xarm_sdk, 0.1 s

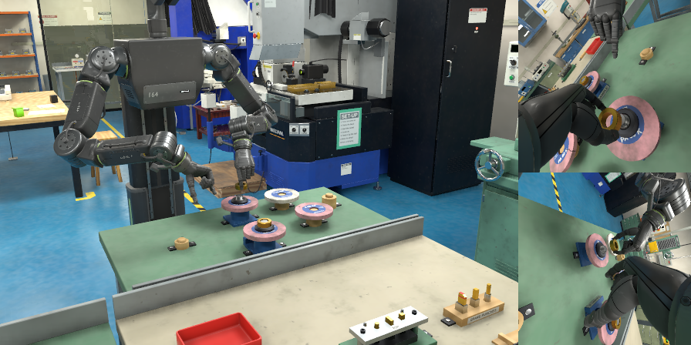R 453 -51 996, 37 15 -92, -37 93 0, 50, tips 12 -4 104, 13 82 105, 5 36 62, -9 34 55, -18 33 50. L 383 118 977, 0 0 -100, -89 46 1, 22, tips 13 -15 105, 13 -62 105, 5 -38 53, -9 -35 47, -18 -35 43. Base. Camera 1716 -663 1498, -80 52 -30, 55 84 -2
right.set_servo_cartesian([452.7, -51.2, 996.1, -179.9, 23.7, -158.6])
right.set_gripper_position(532)
right.move_thumb(12.2, -3.9, 104.3)
right.move_index(12.6, 82.0, 105.3)
right.move_middle(5.0, 36.3, 62.2)
right.move_ring(-8.7, 34.3, 55.0)
right.move_little(-18.2, 32.6, 49.9)
left.set_servo_cartesian([383.4, 118.3, 977.4, 179.7, 0.1, -117.3])
left.set_gripper_position(236)
left.move_thumb(12.6, -14.9, 104.5)
left.move_index(12.5, -62.1, 105.2)
left.move_middle(5.4, -37.6, 53.1)
left.move_ring(-8.8, -35.1, 46.8)
left.move_little(-18.5, -35.3, 42.5)
base.move(0.0, 0.0, 0.0)

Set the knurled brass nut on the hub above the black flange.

right.set_servo_cartesian([452.4, -50.9, 996.2, -179.9, 23.7, -158.5])
right.set_gripper_position(534)
right.move_thumb(12.2, -4.0, 104.3)
right.move_index(12.6, 82.4, 105.3)
right.move_middle(5.0, 36.3, 61.6)
right.move_ring(-8.7, 34.3, 54.9)
right.move_little(-17.9, 32.6, 50.0)
left.set_servo_cartesian([384.2, 110.5, 964.9, 180.2, -0.2, -118.3])
left.set_gripper_position(78)
left.move_thumb(13.7, -33.4, 100.7)
left.move_index(14.7, -44.3, 101.1)
left.move_middle(5.4, -37.6, 53.0)
left.move_ring(-9.0, -35.3, 46.6)
left.move_little(-18.1, -35.3, 42.4)
base.move(0.1, 0.0, 0.0)
